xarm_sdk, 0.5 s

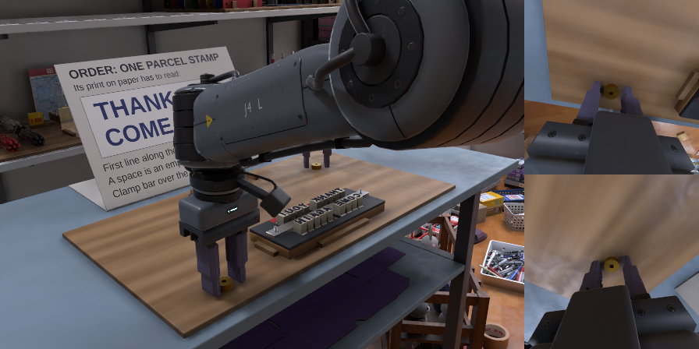R 422 -230 825, 0 0 -100, 71 70 0, 34. L 202 225 825, 0 0 -100, 0 -100 0, 34. Base. Camera -245 574 1177, 68 -65 -34, -70 -72 -3
right.set_servo_cartesian([422.0, -230.2, 825.4, -179.8, -0.2, 134.7])
right.set_gripper_position(310)
left.set_servo_cartesian([202.1, 225.4, 824.8, -179.9, -0.1, 0.0])
left.set_gripper_position(310)
base.move(0.0, 0.0, 0.0)

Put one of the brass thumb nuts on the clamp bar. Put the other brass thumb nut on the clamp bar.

right.set_servo_cartesian([422.2, -229.8, 823.7, -179.9, -0.2, 135.2])
right.set_gripper_position(3)
left.set_servo_cartesian([202.6, 225.4, 822.8, -179.9, -0.2, 0.0])
left.set_gripper_position(3)
